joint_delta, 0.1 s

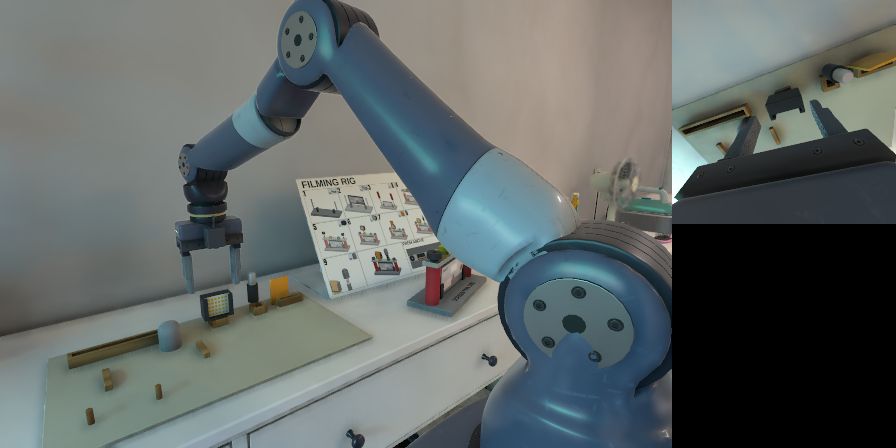R joints -12 55 55 0 70 15, 637 122 1009, 1 0 -100, -6 -100 0, 74. Torso joints 585. Base. Camera -45 331 1263, 79 -58 -21, -59 -80 -1

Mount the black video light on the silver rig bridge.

R502506502500492499500 B500500500
